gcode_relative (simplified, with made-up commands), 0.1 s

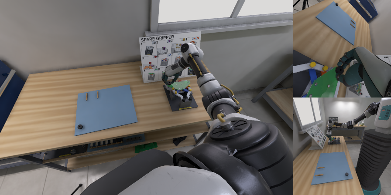R 467 -464 891, 5 -1 -100, 42 91 1, 18, tips 15 29 124, 24 61 125, 6 61 125, -10 43 56, -22 42 51. Base. Head -31 53. Camera 61 -44 1494, 51 -31 -80, -52 -85 0

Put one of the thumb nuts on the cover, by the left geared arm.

G91 G1 X-0.6 Y0.7 Z-0.4 A0.2 B0.2 C-8.6 S2.7
M100 (thumb) 0.0 2.0 -1.0
M100 (middle) 0.3 -1.1 -1.2
